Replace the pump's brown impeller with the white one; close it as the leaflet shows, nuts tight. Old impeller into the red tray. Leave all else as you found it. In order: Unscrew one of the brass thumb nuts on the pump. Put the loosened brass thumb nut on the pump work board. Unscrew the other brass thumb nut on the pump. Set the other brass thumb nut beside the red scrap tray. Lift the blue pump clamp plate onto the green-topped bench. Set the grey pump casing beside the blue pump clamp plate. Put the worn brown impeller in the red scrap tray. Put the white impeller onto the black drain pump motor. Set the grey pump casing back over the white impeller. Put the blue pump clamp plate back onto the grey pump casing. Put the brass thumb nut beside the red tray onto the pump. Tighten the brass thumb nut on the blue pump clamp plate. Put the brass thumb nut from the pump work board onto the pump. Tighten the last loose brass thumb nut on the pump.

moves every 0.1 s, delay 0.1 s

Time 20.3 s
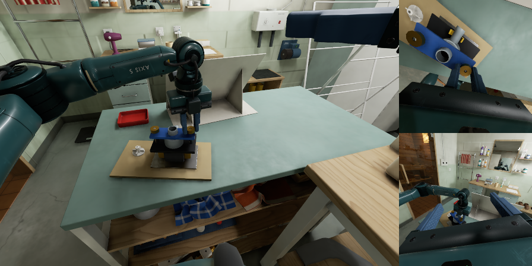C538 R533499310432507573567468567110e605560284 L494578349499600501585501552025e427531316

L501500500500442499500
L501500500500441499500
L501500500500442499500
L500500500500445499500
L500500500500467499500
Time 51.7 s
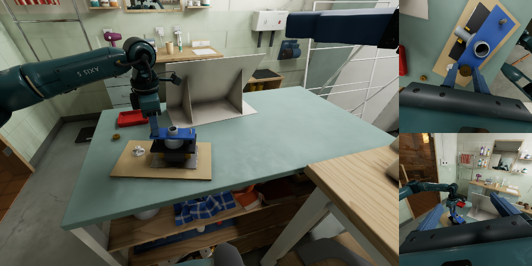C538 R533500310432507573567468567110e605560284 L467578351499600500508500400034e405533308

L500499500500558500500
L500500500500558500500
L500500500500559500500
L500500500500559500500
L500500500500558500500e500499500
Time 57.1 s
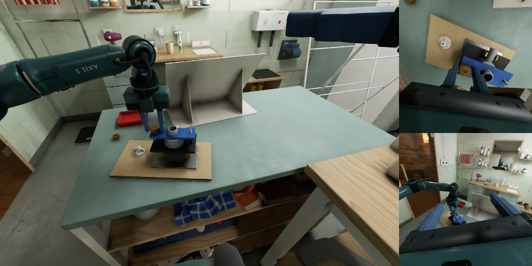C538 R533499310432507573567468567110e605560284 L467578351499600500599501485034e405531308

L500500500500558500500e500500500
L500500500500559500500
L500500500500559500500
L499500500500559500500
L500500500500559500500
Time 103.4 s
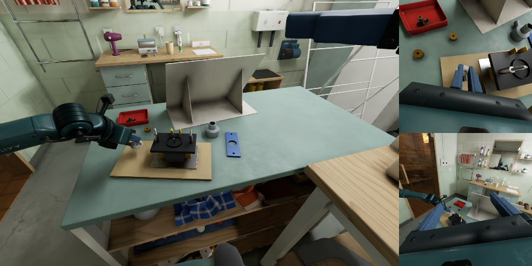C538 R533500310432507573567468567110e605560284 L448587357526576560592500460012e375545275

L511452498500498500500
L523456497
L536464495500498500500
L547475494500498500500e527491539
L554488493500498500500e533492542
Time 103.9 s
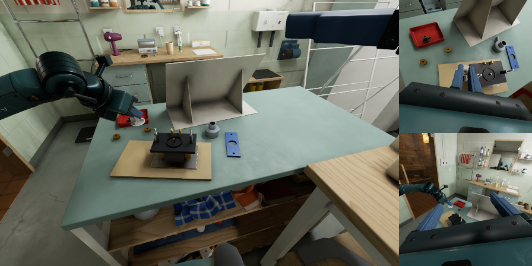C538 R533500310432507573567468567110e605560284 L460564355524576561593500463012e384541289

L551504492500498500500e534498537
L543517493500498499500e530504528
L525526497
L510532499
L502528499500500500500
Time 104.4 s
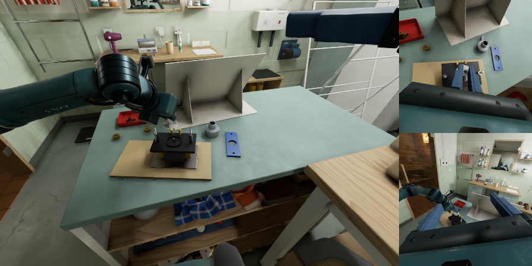C538 R533499310432507573567468567110e605560284 L481570352522576562594500466012e396543302

L500520499
L500510500
hold
hold
hold
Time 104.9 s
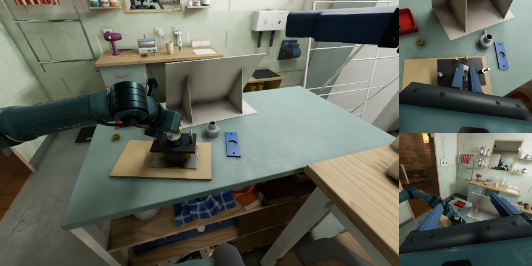C538 R533499310432507573567468567110e605560284 L481578352522576562594500466012e396546301

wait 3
L499504500
L499507500
L500509500
L500508500
L500505500
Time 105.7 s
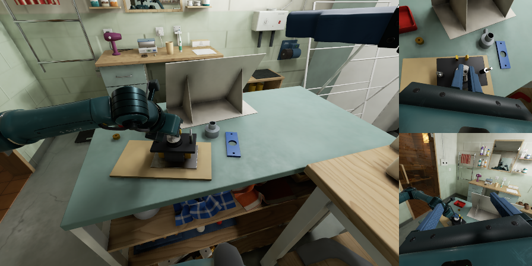C538 R533499310432507573567468567110e605560284 L481581352522575562594500466012e395548301

L500502500
hold
hold
L500503500
L500507500
L500508500
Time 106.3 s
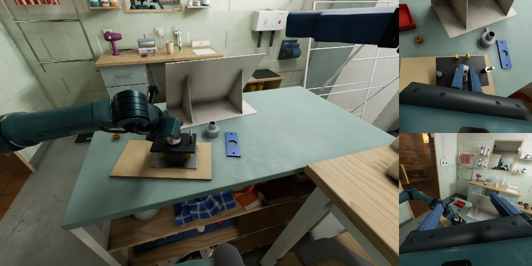C538 R533499310432507573567468567110e605560284 L481583352522576562594500466012e395549301

L500507500
L500505500
hold
hold
L500503500499500500532
hold
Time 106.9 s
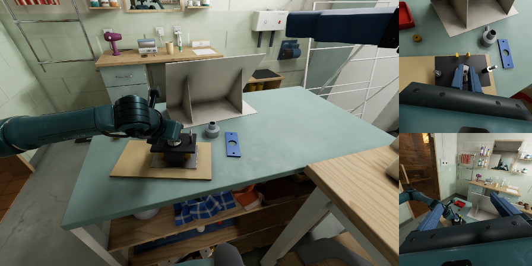C538 R533499310432507573567468567110e605560284 L481585352522575562594500466013e395550301

hold
L500499500
hold
hold
L500498500
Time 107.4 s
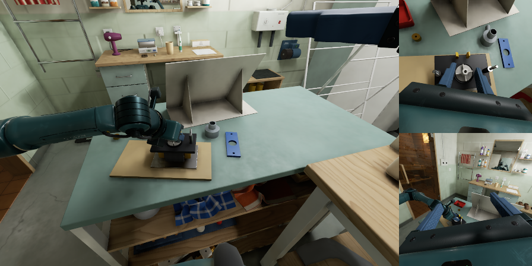C538 R533499310432507573567468567110e605560284 L481585352522576561594500466044e395550301

L500489500
L500479500
L502468501e502483504
L506461506
L519468519
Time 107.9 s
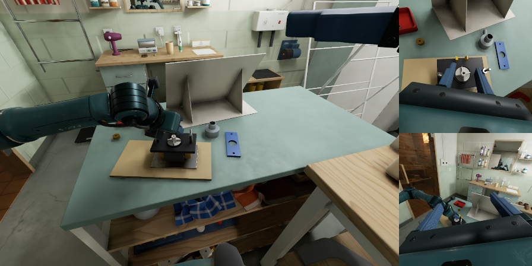C538 R533499310432507573567468567110e605560284 L482574352522576562594500466044e397543303

L533480533
L541491542500499500500
L543498544
L541507541
L538515538
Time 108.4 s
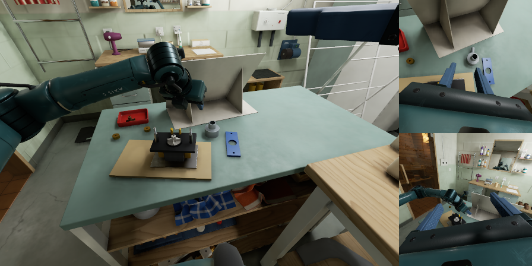C538 R533499310432507573568468567110e605560284 L501566372521576561594500467044e422541315

L530526531
L522535524
L514539515501499499500
L507538508e508514500
L503531503e502510499
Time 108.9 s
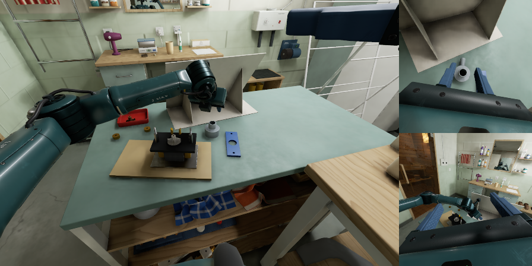C538 R533499310432507573567468567110e605560284 L515583385521576561595500468044e435548318

L500522501e501511499
L500512499
L500503500
hold
hold
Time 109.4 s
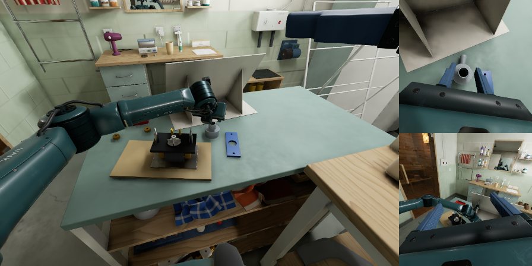C538 R533500310432507573567468567110e605560284 L515591385522575562595500468044e435551318

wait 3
L500508500
L500515500
L500517500
L500513501
L500508500
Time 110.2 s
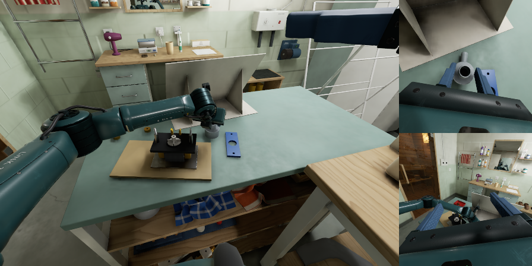C538 R533500310432507573567468567110e605560284 L515597385522576562595500468044e435554317

hold
L500500500
hold
L500500500500500501460
L500500500500500500460
L500500500500500500460
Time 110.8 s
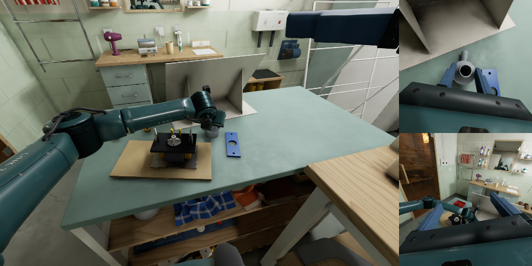C538 R533500310432507573567468567110e605560284 L515598385521576562595500468033e435555317

L500500500500500500467
hold
hold
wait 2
L500485500
L500469500
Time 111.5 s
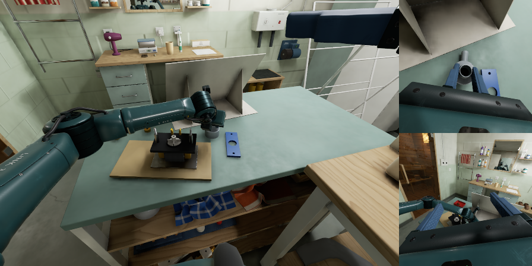C538 R533500310432507573567468567110e605560284 L515596385521576562595500468029e435554317

L500457500500499500500
L499454500500498500500
L498452498500498500500
L495452495500497500500
L488454488500496500500
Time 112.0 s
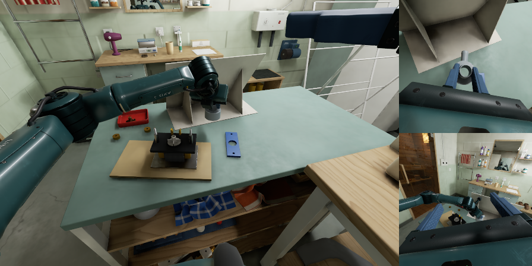C538 R533500310432507573567468567110e605560284 L514571384519575563596500471029e435542318

L480459480500496500500
L471469471500496500500e471483494
L463481464499495500500e461488490
L459492459499495500500
L457499457499495500500
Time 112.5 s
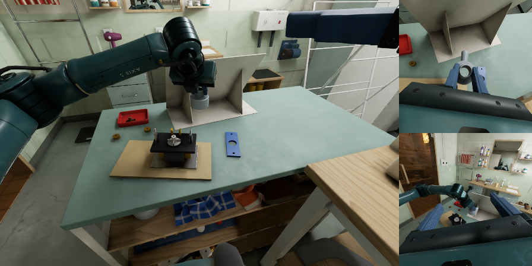C538 R533499310431507572567468567110e605560284 L497556368514575564598499479029e418534314

L459507459499496501500
L463514463499496501500
L476524476
L489531489
L496529497499499500500
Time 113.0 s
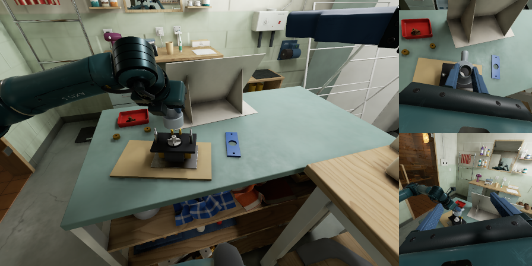C538 R533499310432507572567468567110e605560284 L481565352510576564599500484029e402540306

L499520499500499500500
L500511500
hold
hold
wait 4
L500503499
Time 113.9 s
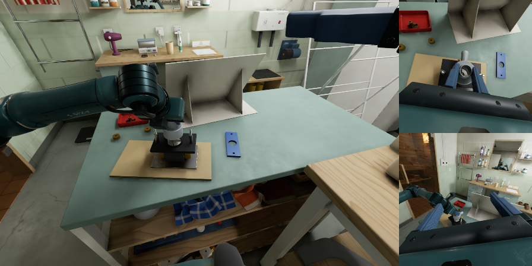C538 R533499310432507573567468567110e605560284 L481570352510576565599500485029e402542306

L500507499500501500500
L499509499
L500509499
L500509500
L500508500
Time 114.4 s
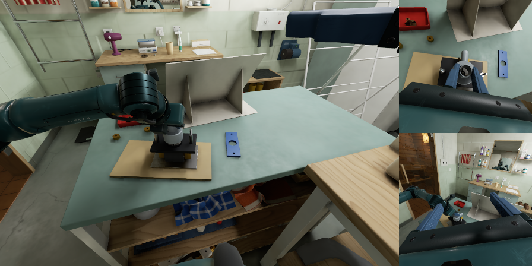C538 R533499310432507573567468567110e605560284 L481575352511576564599500484029e401544305

L500505500
hold
L500500500
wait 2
L500503500
L500506500
